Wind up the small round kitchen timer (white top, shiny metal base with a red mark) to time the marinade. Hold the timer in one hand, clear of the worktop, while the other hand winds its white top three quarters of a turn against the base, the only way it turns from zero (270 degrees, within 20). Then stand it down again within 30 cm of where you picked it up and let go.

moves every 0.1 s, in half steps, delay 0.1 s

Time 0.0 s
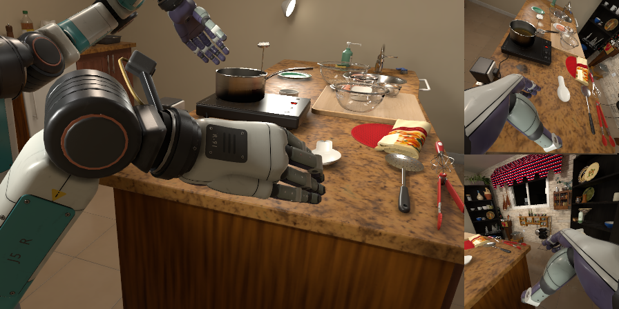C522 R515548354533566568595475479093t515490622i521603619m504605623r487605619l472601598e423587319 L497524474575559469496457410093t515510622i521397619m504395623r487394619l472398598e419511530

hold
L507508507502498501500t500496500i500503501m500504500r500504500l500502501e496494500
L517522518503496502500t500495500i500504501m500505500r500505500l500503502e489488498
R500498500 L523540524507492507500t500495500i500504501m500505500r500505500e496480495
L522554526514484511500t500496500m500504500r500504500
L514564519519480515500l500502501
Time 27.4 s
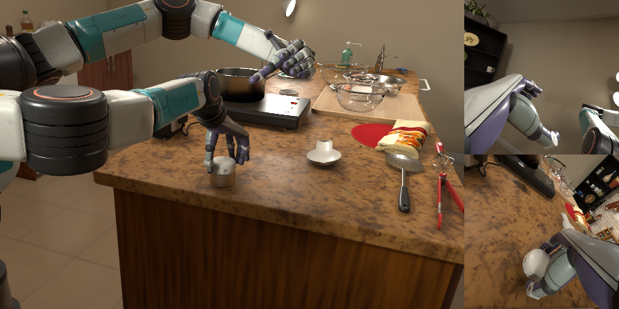C522 R500590457500600500562500578076t515502622i521594622m504593623r487589620l472590604e452540362 L520530431435531431451553570085t515503622i521403621m504402623r487402619l472403601e466509495

R497466498502500497500i500502499m500504500r500506499l500505498
R488442493506500490500m500501500
R479424484515500481500i500499500
R470420476518500476500
R463428472519500474500
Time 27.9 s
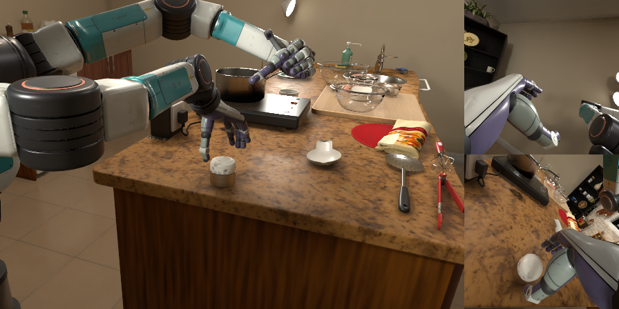C522 R497577454511599508562487577085t515498622i521597621m504598623r487597619l472596601e452535351 L520530431435531431451553570085t515503622i521403621m504402623r487402619l472403601e466509495

R461442473520500475500
R462456474520500475500e488500436
R467468477518500476500e489508450
R477480483515500481500e491522461
R486492491510500488500
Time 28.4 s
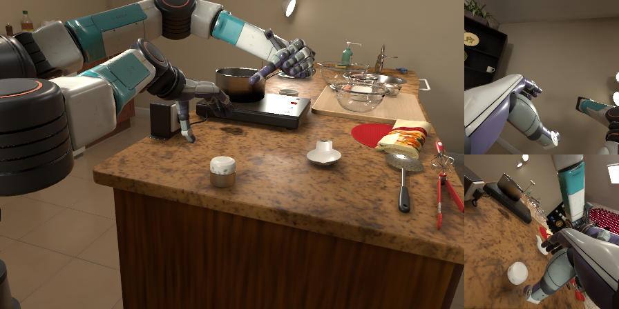C522 R488563448534590525555459572085t515498622i521597621m504598623r487598619l472596601e449536335 L520530431435531431451553570085t515503622i521403621m504402623r487402619l472403601e466509495

hold
hold
hold
hold
hold
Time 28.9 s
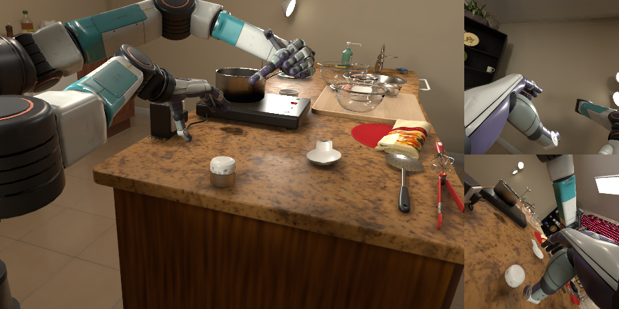C522 R487563447538588528554455571085t515498622i521597621m504598623r487598619l472596601e449538334 L520530431435531431451553570085t515503622i521403621m504402623r487402619l472403601e466509495

hold
hold
R500500500
hold
hold
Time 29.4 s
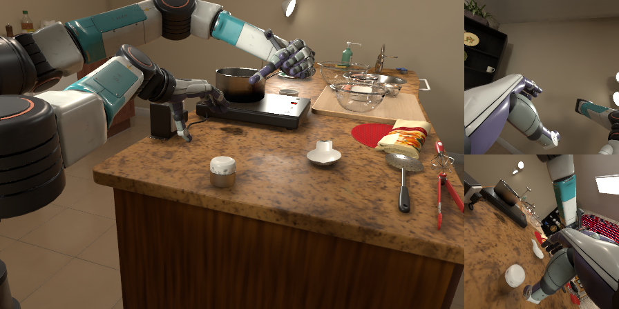C522 R488563447538588528554455571085t515498622i521597621m504598623r487598619l472596601e449538334 L520530431435531431451553570085t515503622i521403621m504402623r487402619l472403601e466509495

hold
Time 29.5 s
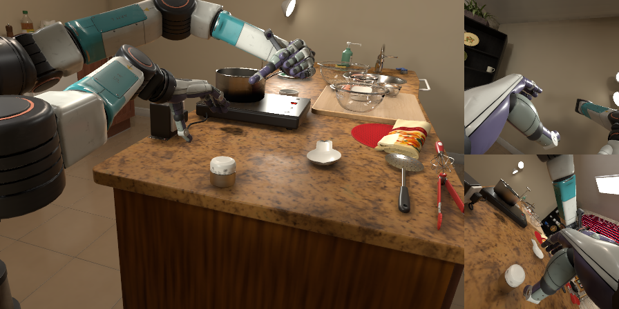C522 R488563447538588528554455571085t515498622i521597621m504598623r487598619l472596601e449538334 L520530431435531431451553570085t515503622i521403621m504402623r487402619l472403601e466509495

hold
hold
hold
hold
hold
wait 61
done
